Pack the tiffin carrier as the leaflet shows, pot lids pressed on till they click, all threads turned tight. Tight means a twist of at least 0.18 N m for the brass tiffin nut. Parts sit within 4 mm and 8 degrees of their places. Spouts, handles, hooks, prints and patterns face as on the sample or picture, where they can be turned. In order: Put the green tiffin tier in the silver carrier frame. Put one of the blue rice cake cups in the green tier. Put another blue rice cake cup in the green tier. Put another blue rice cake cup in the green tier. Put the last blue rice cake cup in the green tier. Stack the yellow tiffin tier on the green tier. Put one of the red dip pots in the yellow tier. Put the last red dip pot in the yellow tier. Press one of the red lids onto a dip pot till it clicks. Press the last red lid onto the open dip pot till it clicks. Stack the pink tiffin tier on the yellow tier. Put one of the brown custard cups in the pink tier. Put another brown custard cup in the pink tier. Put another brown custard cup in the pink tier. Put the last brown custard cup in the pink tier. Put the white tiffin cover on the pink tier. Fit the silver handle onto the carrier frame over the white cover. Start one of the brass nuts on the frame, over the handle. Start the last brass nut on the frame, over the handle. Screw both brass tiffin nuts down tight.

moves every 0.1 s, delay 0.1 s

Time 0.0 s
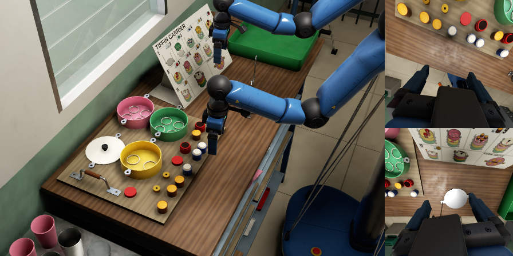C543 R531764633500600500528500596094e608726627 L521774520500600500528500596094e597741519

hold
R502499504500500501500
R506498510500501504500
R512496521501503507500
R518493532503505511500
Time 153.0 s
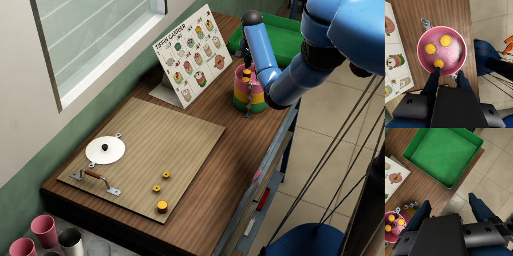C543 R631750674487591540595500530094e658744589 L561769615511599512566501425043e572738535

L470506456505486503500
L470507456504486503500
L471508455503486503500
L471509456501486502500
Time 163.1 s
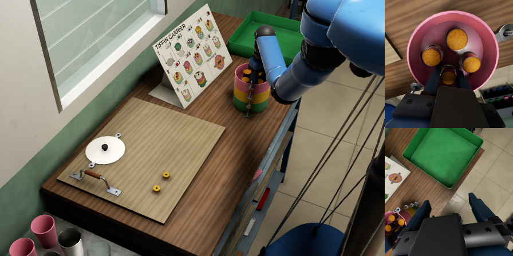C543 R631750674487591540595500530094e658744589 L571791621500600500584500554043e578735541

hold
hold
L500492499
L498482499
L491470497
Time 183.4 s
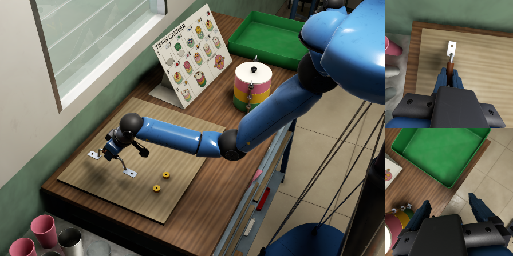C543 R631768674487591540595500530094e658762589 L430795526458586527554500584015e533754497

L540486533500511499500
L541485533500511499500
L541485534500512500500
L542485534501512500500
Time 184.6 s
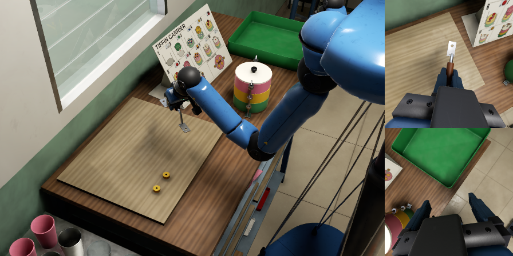C543 R630768674487591540595500530094e658762589 L487774571477587544589501545015e557764506

L541486533500512499500
L541487534500511499500
L542487534500511500500
L542488533500512500500
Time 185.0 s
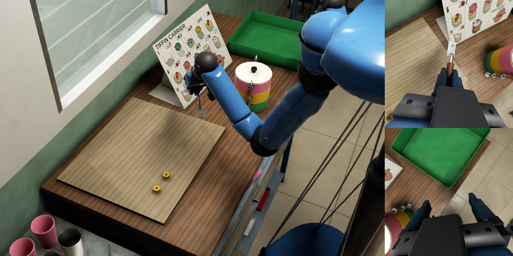C543 R631768674487591540595500530094e658762589 L506769585485587547596500529015e560764511

L542489533501512500500
L542490533501511499500
L542491533500511499500
L542492533500512500500
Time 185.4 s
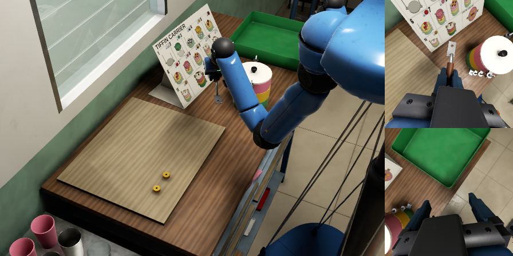C543 R631768674487591540595500530094e658762589 L525764600494587549599500512015e563763517

L543493533500512500500
L543494532500511500500
L543494533501511500500
L542495533501512499500
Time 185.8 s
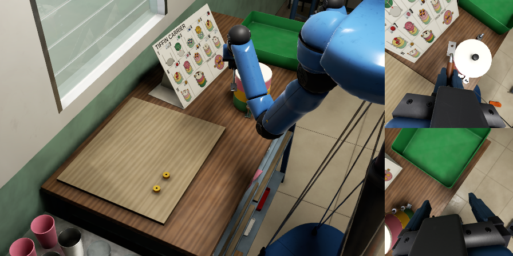C543 R631768674487591540595500530094e658762589 L545761614502587549600501494015e567760526

L541497531500511499500
L538498529500509500500
L526498520501505500500
L514498510
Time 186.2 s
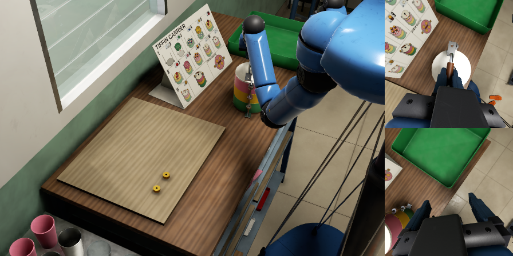C543 R631768674487591540595500530094e658762589 L563760628510587548598500479015e571756535

L506499505
L504499503
L502499501500500500500
L501500501
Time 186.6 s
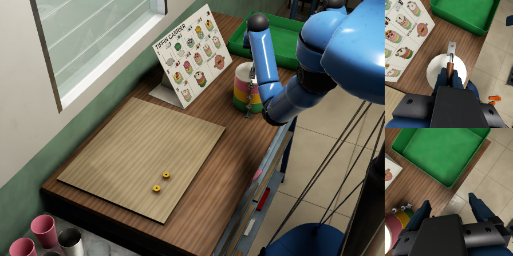C543 R630768674487591540595500530094e658762589 L566760630511586549598500479015e573755537

hold
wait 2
L500499499
hold
hold
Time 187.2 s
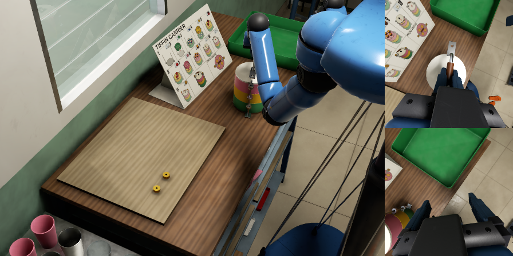C543 R631768674487591540595500530094e658762589 L566760630511587549598500479015e573755537

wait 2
L500500499
L500502499
L500503499
L500504499
L500504500
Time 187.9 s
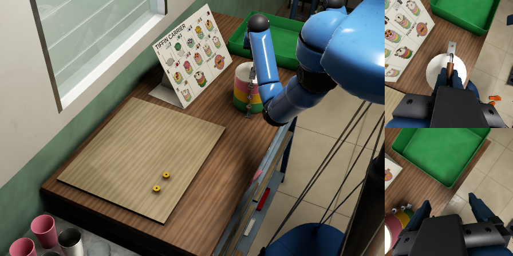C543 R631768674487591540595500530094e658762589 L566761630511587549598500479015e573755537

L500504500
L500504500
L500504500
L500504499
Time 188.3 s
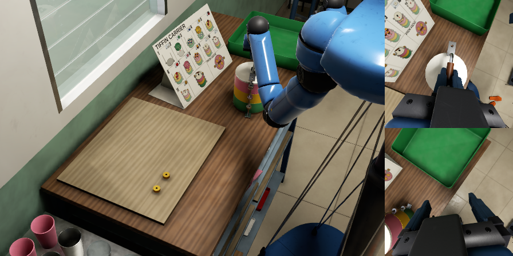C543 R631768674487591540595500530094e658762589 L566763630511587549598500479015e573756536

L500504499
L500504500
L500504500
hold
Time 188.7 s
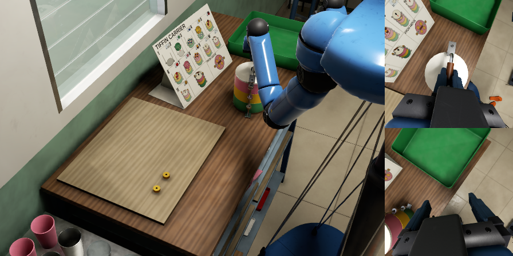C543 R631768674487591540595500530094e658762589 L566765630511587549598500479015e574757535

hold
L500500500
hold
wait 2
L500505499
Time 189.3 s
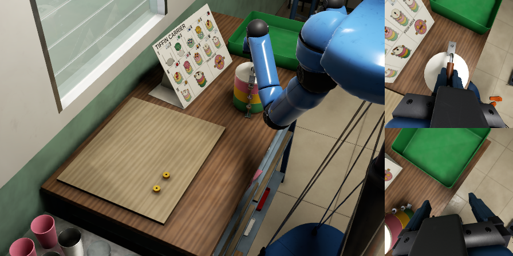C543 R631768674487591540595500530094e658762589 L566766630511587549598500479015e574757534

L500510499
L500510500
L500507500500500501513
L501504499
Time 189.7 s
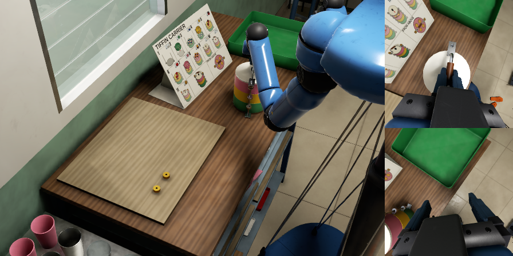C543 R631768674487591540595500530094e658762589 L566770630510587549598500479015e574758533

L501502500
hold
L500500500
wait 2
L500492500
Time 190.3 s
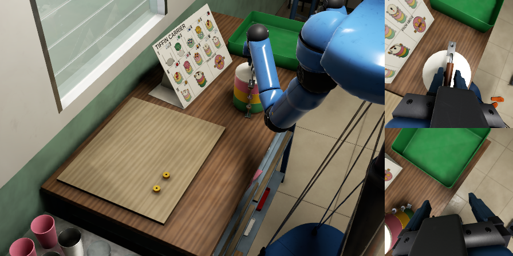C543 R631768674487591540595500530094e658762589 L566771630510587549598501479028e574758532

L499483498
L494473492
L488469485499499500500
L479485473497496500500
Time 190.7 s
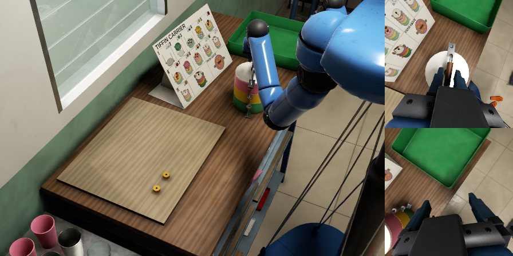C543 R631768674487591540595500530094e658762589 L565764628510587549598501479028e573757534

L471506464495494500510
L468516460494493500500
L468518459494492501500
L468518460495492501500
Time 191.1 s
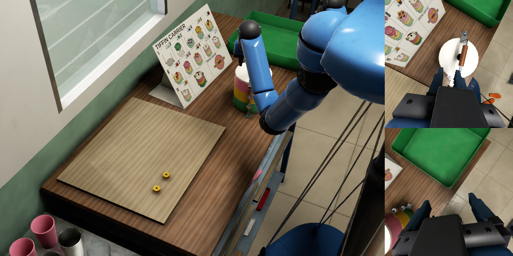C543 R631768674487591540595500530094e658762589 L553763614506590544599500487028e570759529

L469518460496492502500
L469518461498492503500
L468518461499492503500
L468518460498492502500
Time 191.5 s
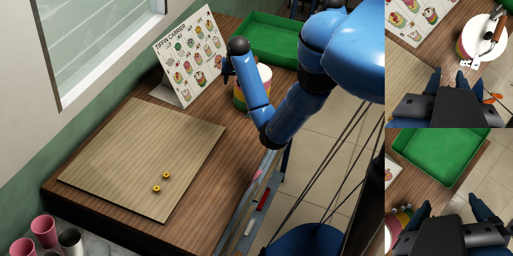C543 R631768674487591540595500530094e658762589 L538771597498592540600502499038e569764516

L469518460497492502500
L468518461496491502500
L469518461495491501500
L469518460494492500500
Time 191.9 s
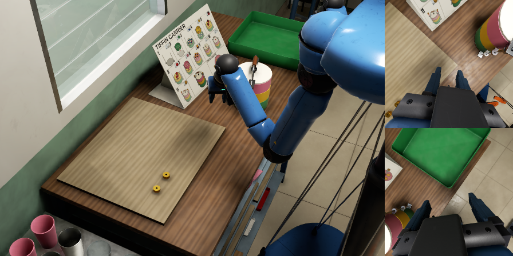C543 R631768674487591540595500530094e658762589 L524779579491593536599505512038e571767505

L469518460494492500500
L470518459493492499500
L470518459492492498500
L470518460492491497500
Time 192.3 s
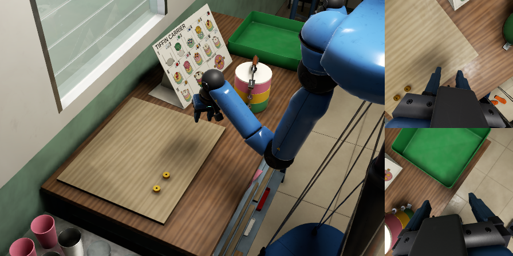C543 R631768674487591540595500530094e658762589 L511786564488595527597506522038e570768500

L470517460492491496500
L470517459492492495500
L471518459492492494500
L471518459492492494500
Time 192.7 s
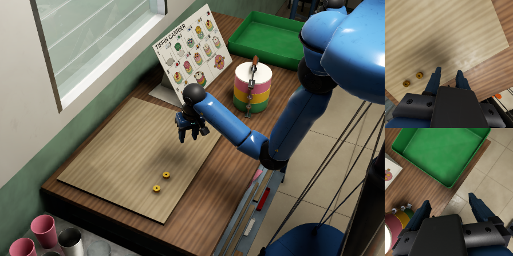C543 R631768674487591540595500530094e658762589 L496795543492599513594503535038e565767499

L471517460493492495500
L472519463494493496500
L476521468496495498500
L484519479
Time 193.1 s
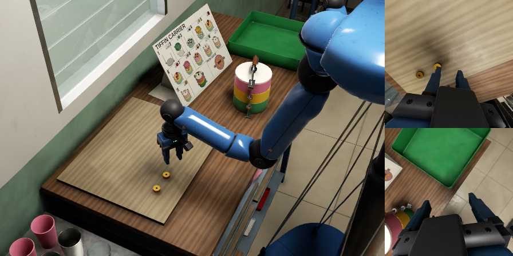C543 R631768674487591540595500530094e658762589 L483804526500600502589499546038e556765498

L493514491499499500500
L497508498
L499503500
L500501500
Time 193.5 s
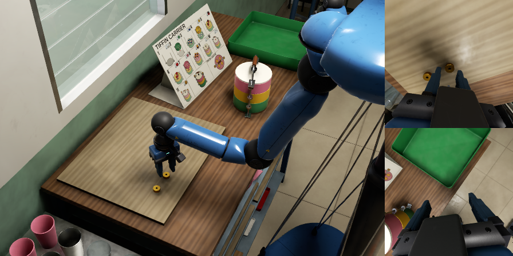C543 R631768674487591540595500530094e658762589 L478810520501600500588499548038e554764497

hold
hold
hold
hold
hold
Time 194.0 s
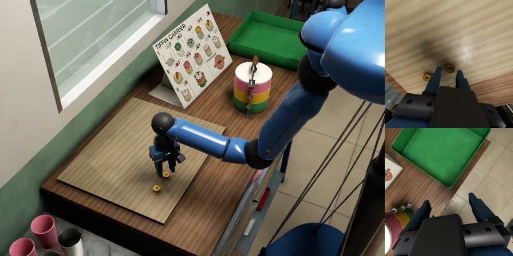C543 R631768674487591540595500530094e658762589 L478811520500600500588500548038e554764497

L500500501
hold
hold
hold
L501506502
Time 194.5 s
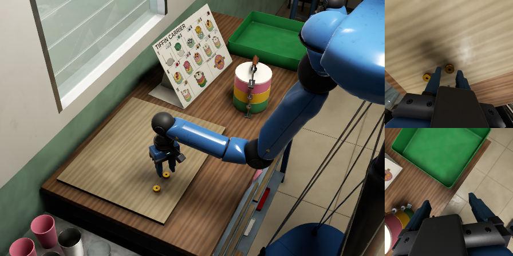C543 R631768674487591540595500530094e658762589 L478811520500600500588500548038e554764497

L501513503
L501515502
L500513501500500500479
L500509501
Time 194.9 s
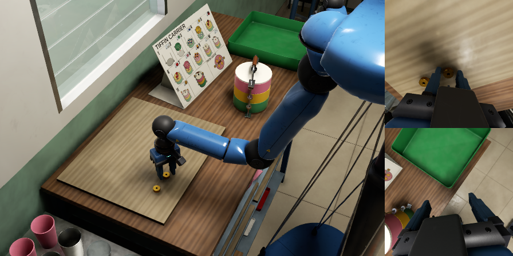C543 R631768674487591540595500530094e658762589 L479816521500600500588500548038e554765498

hold
hold
hold
hold
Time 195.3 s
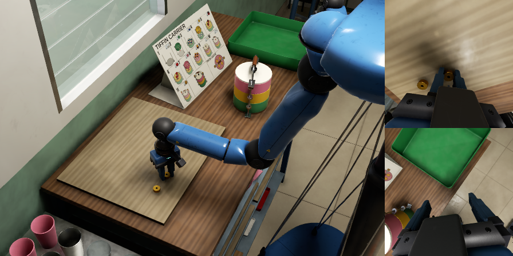C543 R631768674487591540595500530094e658762589 L479818521500600500588500548025e555765498

hold
L500500499
L500500499500500500490
L500500500
hold
L500499500
L500492500
L502484502
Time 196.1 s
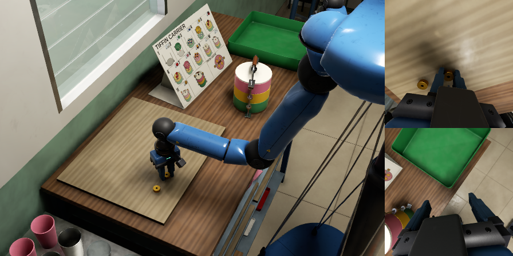C543 R631768674487591540595500530094e658762589 L479817521500600500588500548025e555765498

L509476513
L518472526
L524474535501500501500
L526478539502499503500
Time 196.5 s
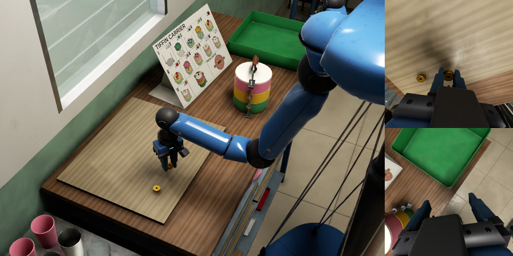C543 R630768674487591540595500530094e658762589 L483808527500600500588500548025e556765499

L526480541504499506500
L525480542507499509500
L525480542509499510500
L525479543510499510500
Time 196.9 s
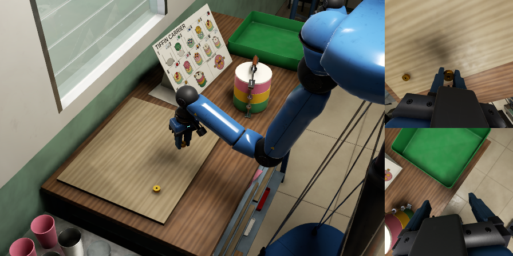C543 R631768674487591540595500530094e658762589 L494798545490599506587506549025e564767501

L525479543511499508500
L525479543512499507500
L526479544512500506500
L526480543512500503500
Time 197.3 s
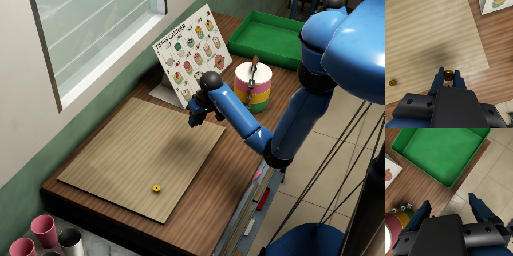C543 R631768674487591540595500530094e658762589 L506789564477595521585509552025e571768501

L527480542510500500500
L527479542506500498500
L528480542504500496500
L528481542504500495500
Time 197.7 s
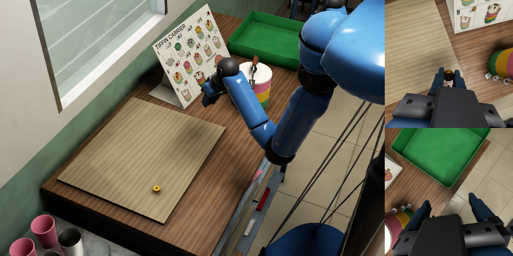C543 R631768674487591540595500530094e658762589 L519780582476591534585503553025e572767506

L529481542503501495500
L529481541502501495500
L529482541502500496500
L529483541502500496500
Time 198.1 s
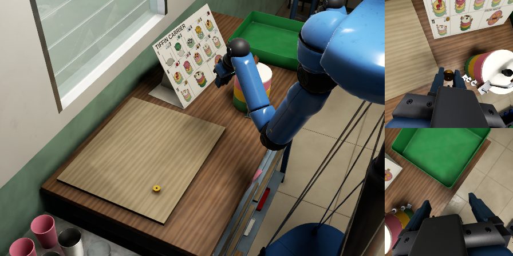C543 R631768674487591540595500530094e658762589 L532771601482591538585494553025e569763519

L529484541502500495500
L529485542502500495500
L530487542499500495500
L530489541494499495500
